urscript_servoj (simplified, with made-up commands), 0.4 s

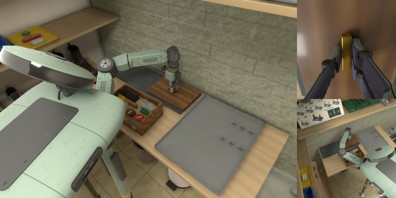R joints -30 109 88 91 71 92 -133, 738 -159 44, 0 0 -100, 95 -32 0, 16. Torso joints 593. Base. Camera -162 -470 864, 64 35 -69, 41 -91 -8
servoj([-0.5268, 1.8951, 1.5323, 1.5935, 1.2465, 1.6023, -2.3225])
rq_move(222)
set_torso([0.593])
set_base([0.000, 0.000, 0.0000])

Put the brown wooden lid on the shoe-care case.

servoj([-0.5206, 1.9418, 1.4911, 1.5480, 1.2019, 1.6549, -2.3004])
rq_move(239)
